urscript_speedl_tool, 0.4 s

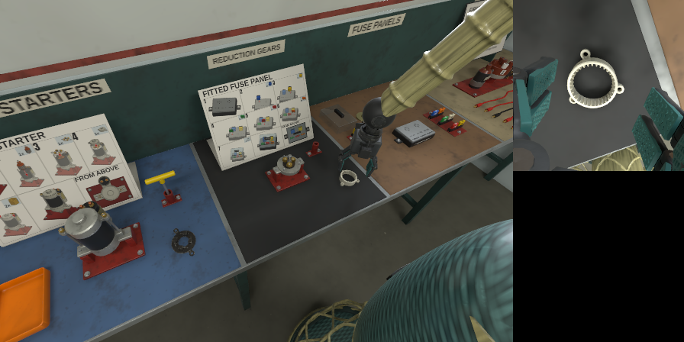R 342 662 568, 0 100 0, 96 0 -29, 84. Camera 730, 0 77 64, 100 1 0

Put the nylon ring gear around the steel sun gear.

speedl(in_tool([-0.012, -0.013, 0.079, 0.00, 0.00, -0.02]), a=5)
rq_move(63)
